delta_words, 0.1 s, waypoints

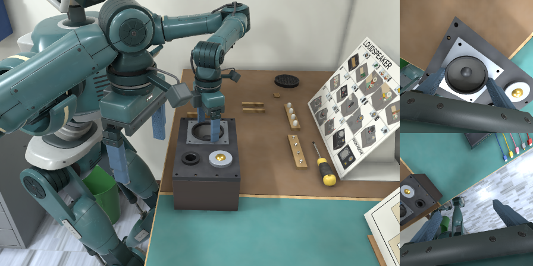R -95 347 446, 0 100 0, -38 0 -93, 110. L 22 527 785, 0 100 -1, 34 -1 -94, 89. Base. Camera 656, 0 57 82, 100 0 0

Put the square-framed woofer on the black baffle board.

R right 0 tipaway 0 L right 0 tipaway 0 open 14 B500500500
